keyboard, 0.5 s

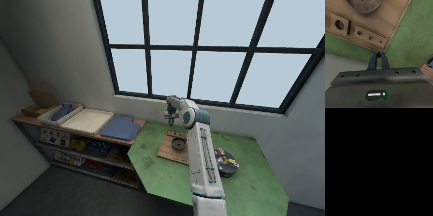R 71 628 750, 0 100 1, -99 0 -17, 12. Base. Camera 735, 0 53 85, 100 0 0

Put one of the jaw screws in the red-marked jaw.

> d72 r63 s51 e3 x12
